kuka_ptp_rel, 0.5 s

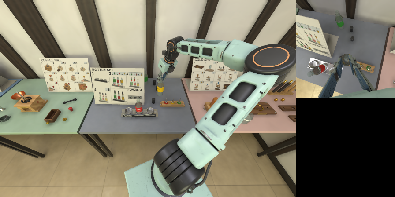R joints 79 56 82 100 120 -61 8, 545 -214 243, 30 4 -95, 15 -99 0, 24. Torso joints 375. Base. Camera -6 106 730, 63 -25 -74, -37 -93 0

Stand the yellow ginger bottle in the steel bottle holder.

PTP_REL {A1 2.39, A2 9.20, A3 8.26, A4 4.92, A5 1.42, A6 -8.79, A7 -36.40}
GRIP(11.8)
